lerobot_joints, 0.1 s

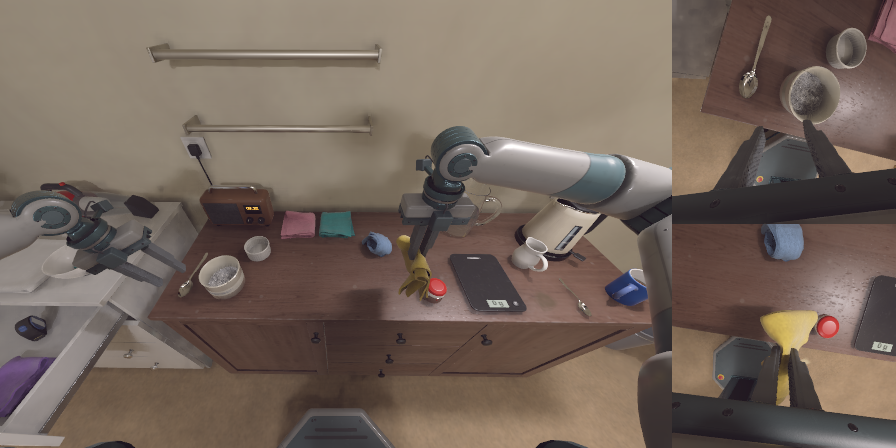R joints 89 46 -81 127 94 -97 81, 478 -196 357, 0 0 -100, 1 -100 0, 13. L joints 39 84 -43 118 94 -74 58, 471 444 278, 13 -27 -95, 45 -84 30, 56. Torso joints 752. Base. Head 0 44. Camera 137 2 789, 72 0 -70, 0 -100 0
{"right_j1.pos": 88.6, "right_j2.pos": 45.6, "right_j3.pos": -80.7, "right_j4.pos": 126.8, "right_j5.pos": 94.2, "right_j6.pos": -97.2, "right_j7.pos": 80.9, "right_grip.pos": 10, "left_j1.pos": 39.3, "left_j2.pos": 83.9, "left_j3.pos": -43.4, "left_j4.pos": 117.8, "left_j5.pos": 93.7, "left_j6.pos": -74.0, "left_j7.pos": 58.5, "left_grip.pos": 44, "t1.pos": 751.8, "forward.pos": 0.0, "left.pos": 0.0, "turn_left.pos": 0.0, "pan.pos": -0.1, "tilt.pos": 44.0}

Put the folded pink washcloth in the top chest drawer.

{"right_j1.pos": 88.9, "right_j2.pos": 45.7, "right_j3.pos": -80.9, "right_j4.pos": 126.8, "right_j5.pos": 94.4, "right_j6.pos": -96.9, "right_j7.pos": 80.8, "right_grip.pos": 7, "left_j1.pos": 47.2, "left_j2.pos": 77.9, "left_j3.pos": -48.9, "left_j4.pos": 117.4, "left_j5.pos": 91.7, "left_j6.pos": -77.1, "left_j7.pos": 60.1, "left_grip.pos": 44, "t1.pos": 751.3, "forward.pos": 0.0, "left.pos": 0.0, "turn_left.pos": 0.0, "pan.pos": -0.1, "tilt.pos": 44.0}
